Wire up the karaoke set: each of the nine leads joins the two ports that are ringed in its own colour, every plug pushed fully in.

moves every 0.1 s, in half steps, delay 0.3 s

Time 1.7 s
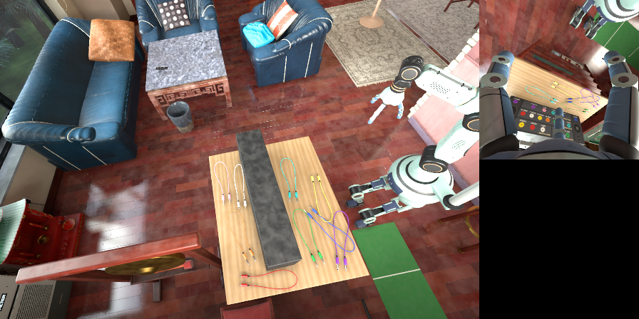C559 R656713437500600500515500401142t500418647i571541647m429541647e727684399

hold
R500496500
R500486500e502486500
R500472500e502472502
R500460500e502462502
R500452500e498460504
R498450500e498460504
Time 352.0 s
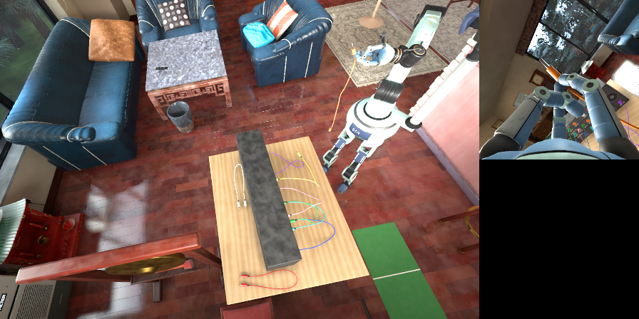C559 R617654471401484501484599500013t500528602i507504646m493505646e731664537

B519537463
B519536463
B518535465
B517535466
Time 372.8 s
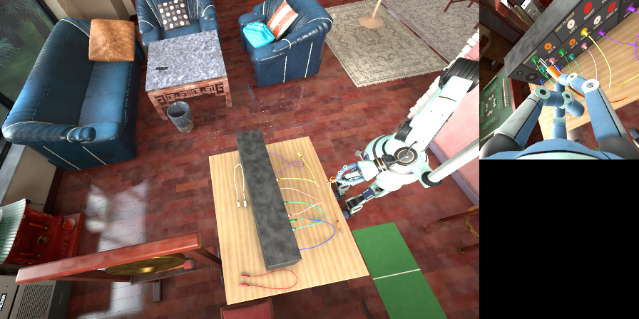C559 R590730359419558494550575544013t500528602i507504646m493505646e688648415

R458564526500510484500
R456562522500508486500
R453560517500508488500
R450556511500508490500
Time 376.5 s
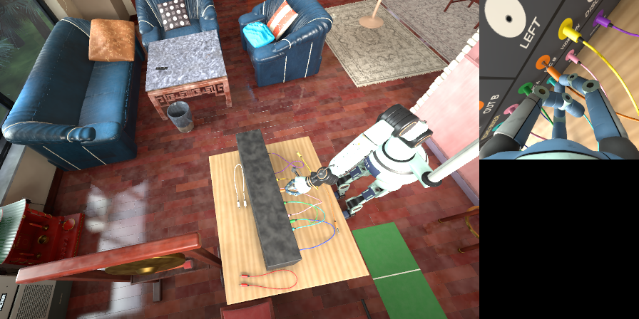C559 R539776366434575507573562529014t500528601i506505646m493505646e640676393

R477498494t500500499m515497492
R469496493i483495489m515495491
R469498493
R465500493
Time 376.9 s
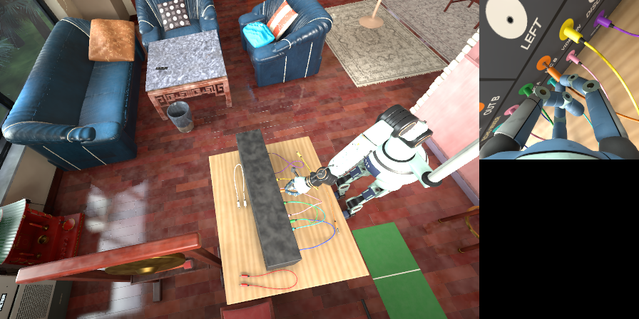C559 R537776365434575507573562529016t500528603i506507646m493507646e639678392

R469498493
R477498494
R479502495500498502500
hold
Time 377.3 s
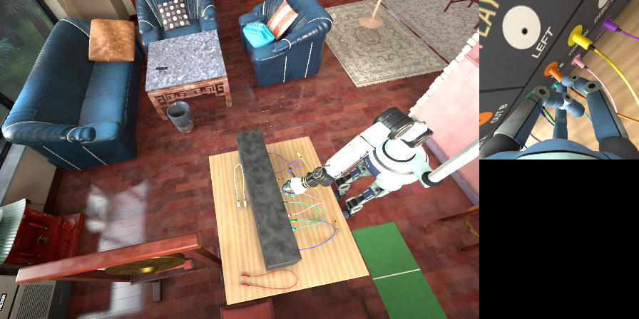C559 R533775364435576508574561529020t500528602i507511647m493511646e637680392

hold
R482504497
Ri501501500m498501500
Ri504502500m496502500
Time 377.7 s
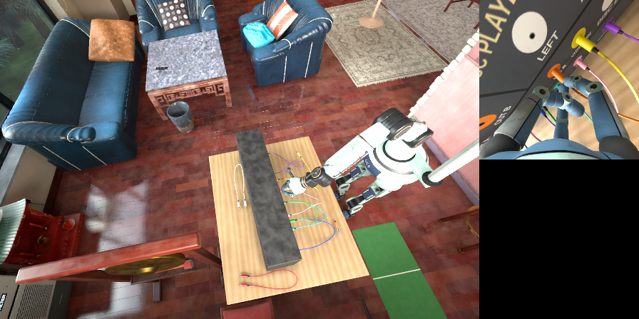C559 R532775364435576508574560529023t500528602i507514647m493514647e636680391

Ri505502500m495502500
Rt500500501i504499500m496500500
Ri503496501m498497501
Ri501493502m501495501
hold
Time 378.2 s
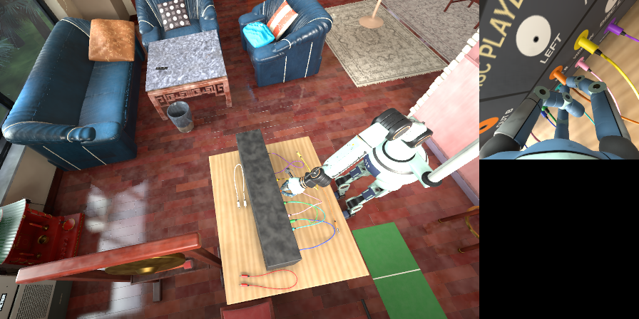C559 R531775364435575507574561529030t500528602i510518646m489517646e636681391

Ri492500499m508499499
Ri487503496m511501497
Ri484505494m514503495
Ri481506492m516503493
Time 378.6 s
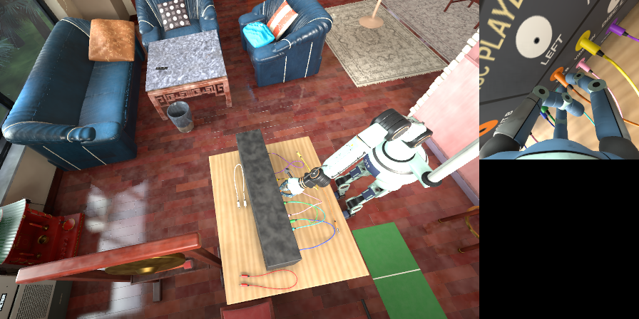C559 R530775364434575507573561529027t500528602i513512648m488513648e636681391

Ri479506490m518503492
Ri479504489m519502490
R506502501
R524496504502496498500
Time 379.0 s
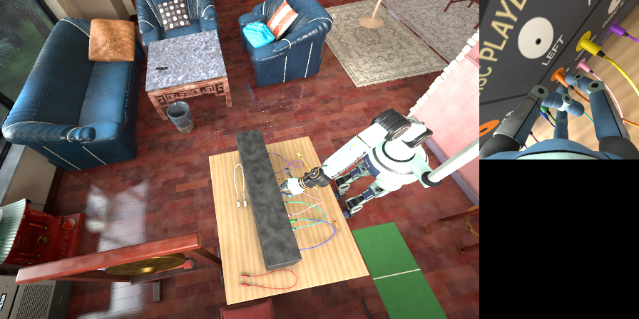C559 R530775364434575507573562529028t500528602i511515648m489515648e636681391

R550488504503486496500
R581482500505470497500
R600478493507456497500i506493502m495495502
R610486482505446495500i508490502m494492502
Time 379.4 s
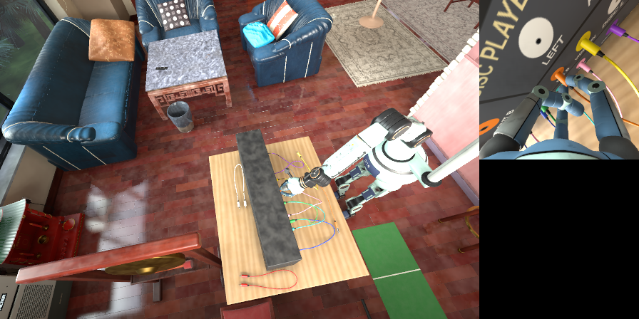C559 R532774364434575506573561532028t500528603i505518646m493517646e639677393

R611498472501442492500i508490501m494492501
R611508464499440492500m496495500
R610516458499440494500t500500499m497497500
R606528453497440491500i501499500
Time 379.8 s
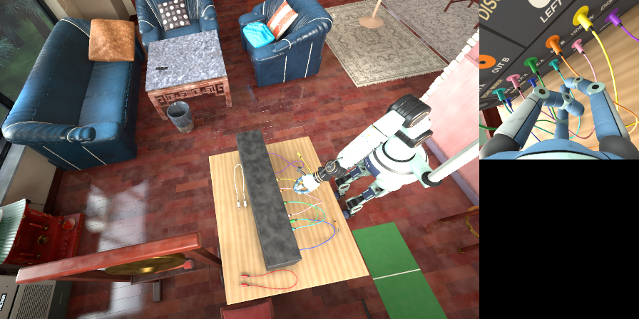C559 R554771361437577487559558557023t500528603i509512647m490512647e652664399

R603536449496438487500t500500501m499499500
R597544448494438485500t500500501
R591552447493438483500
R581564448493440481500
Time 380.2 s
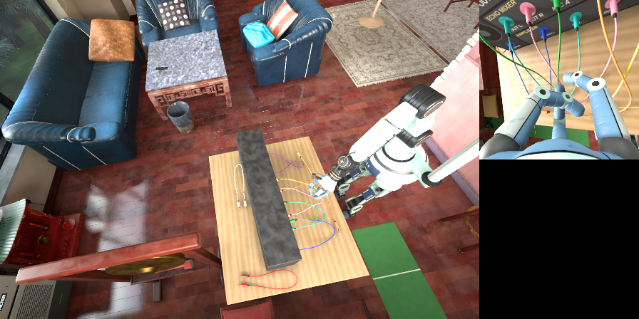C559 R577774350453579461531556577023t500528602i513508646m487508647e657660402

R570572454493442479500
R548568465493454481500
R528560478494468485500
R514546488498482490500
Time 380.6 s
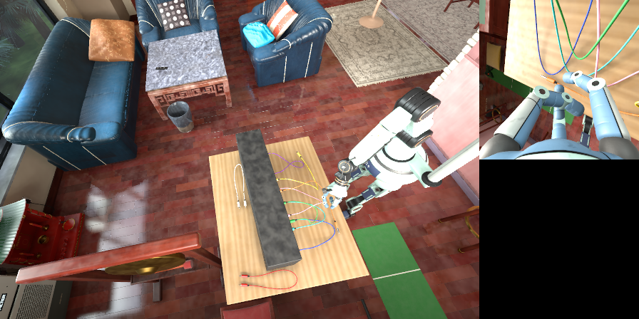C559 R597786339485581444502557582023t500528603i513508646m487508647e649667397

R507532495499492494500
R502520498
R500510500
hold
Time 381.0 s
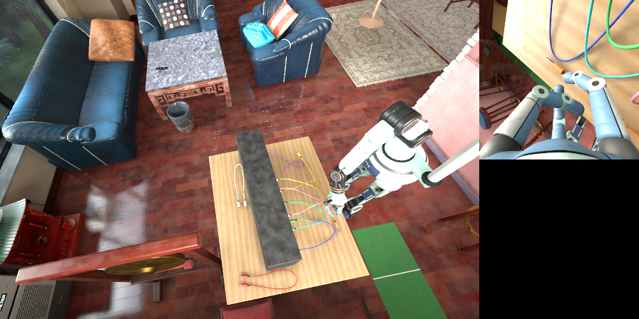C559 R603798334505580440491560580023t500528603i513508646m487508647e640676393

R500500500
hold
hold
R504508486500498498500
R506518475
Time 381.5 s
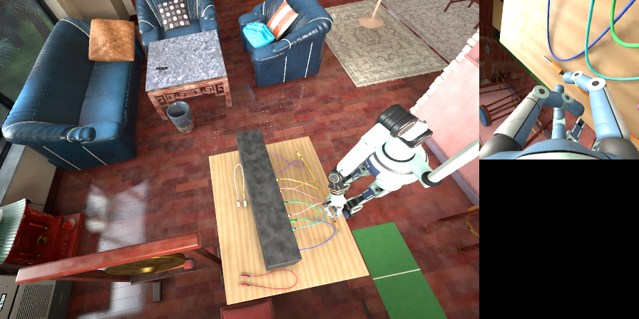C559 R603800334506580440491560579023t500528603i513508646m487508647e639677393

R506524477500498500500
R504524488
R501522496
R500518500
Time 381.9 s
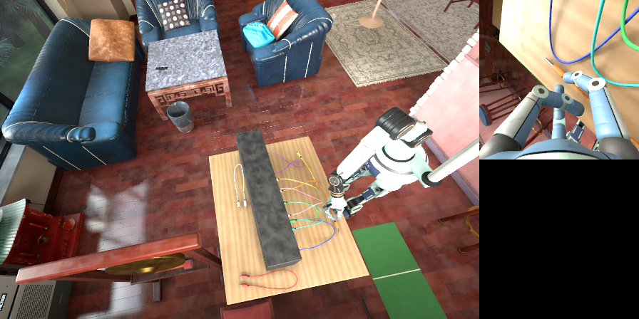C559 R604803330508580440490560579023t500528603i513508646m487508647e638679390

R500512500
R500508500
hold
hold
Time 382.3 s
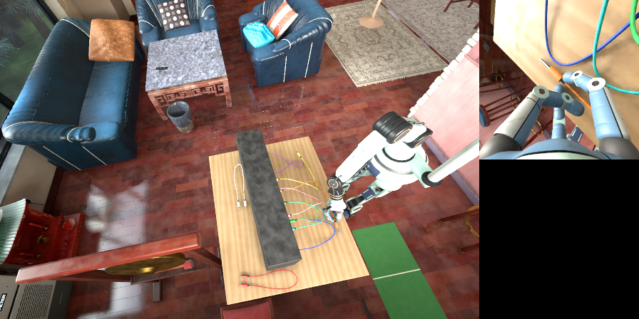C559 R604807330508580440490560579023t500528603i513508646m487508647e636682389

hold
Ri492495498m508495498
Ri491494497m509494497
Ri491494497m510494497
